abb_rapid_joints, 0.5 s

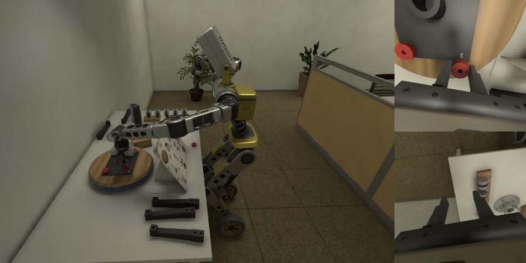R joints 68 123 -65 106 -74 82 156, 231 -570 273, 20 0 -98, -16 99 -4, 52. L joints 87 36 -103 51 97 -78 100, 579 332 109, 0 0 -100, -100 8 0, 35. Torso joints 320. Base. Camera 217 1204 839, -1 -86 -51, -100 0 1
T_ROB_R: MoveAbsJ [68.4,123.5,-64.9,106.3,-74.0,81.7,156.2], vmax, fine, tool0;
T_ROB_R: g_MoveTo 52.3;
T_ROB_L: MoveAbsJ [87.4,36.1,-102.8,51.1,97.2,-77.8,100.1], vmax, fine, tool0;
T_ROB_L: g_MoveTo 34.7;
Set_torso [320.2];
Set_base [0.0,0.0,0.0];

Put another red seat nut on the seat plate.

T_ROB_L: MoveAbsJ [87.3,35.5,-102.7,51.4,97.0,-77.8,101.5], vmax, fine, tool0;
T_ROB_L: g_MoveTo 29.8;
Set_base [-0.1,0.0,0.0];
